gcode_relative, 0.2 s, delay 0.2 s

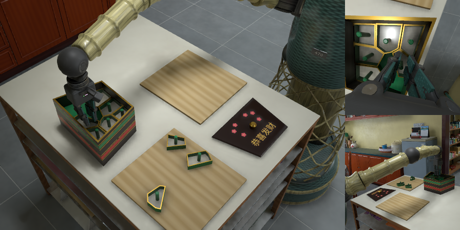R 960 -502 147, -1 0 -100, 98 -21 -1, 18. Base. Camera 1444 212 1049, -54 -40 -74, -60 80 0

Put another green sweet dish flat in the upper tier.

G91 G1 X-23.7 Y39.7 Z6.7 A0.0 B-0.1 C-0.5 S27.9
